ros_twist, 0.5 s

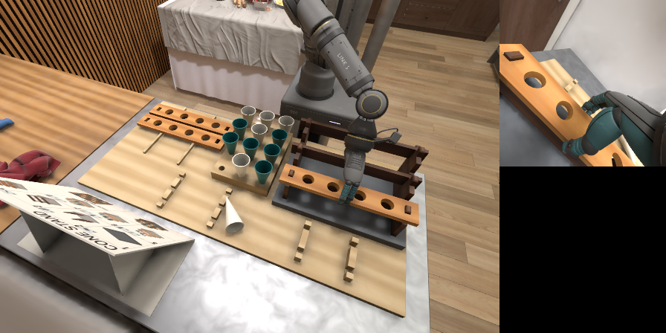R 525 185 108, 0 1 -100, 100 1 0, 55, tips 13 6 105, 18 73 106, 4 74 105. Base. Camera 955 96 636, -59 -24 -77, -39 92 1

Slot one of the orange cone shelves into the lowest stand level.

twist: {linear: {x: -0.002, y: -0.012, z: 0.078}, angular: {x: 0.00, y: 0.00, z: 0.00}}
gripper: {position: 0.064}
thumb: {thumb_x: -0.003, thumb_y: -0.059, thumb_z: 0.006}
index: {index_x: 0.003, index_y: 0.038, index_z: 0.002}
middle: {middle_x: 0.001, middle_y: 0.029, middle_z: 0.004}
cmd_vel: {linear: {x: 0.000, y: 0.000}, angular: {z: 0.000}}
